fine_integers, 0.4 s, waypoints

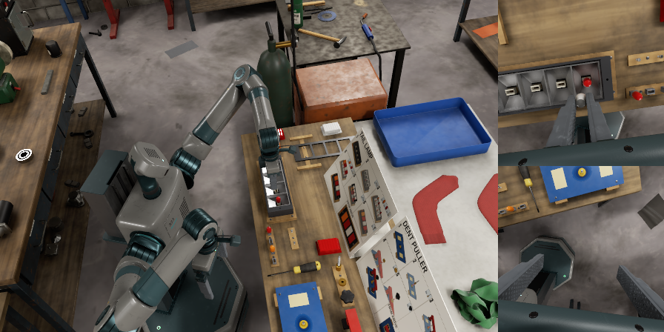R 416 -299 346, 0 0 -100, 0 -100 0, 128. L 453 228 139, 0 -2 -100, 38 -92 2, 18. Base. Camera 805 -856 1541, -25 62 -75, 96 26 -11
41632,-29913,34614,-31411,-5,35,12800,45254,22753,13860,30654,6097,11,1836,0,0,0

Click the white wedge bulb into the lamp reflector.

41640,-29793,34642,-31425,-5,19,12800,44607,27609,9586,30824,6088,5,35,30,-34,-2
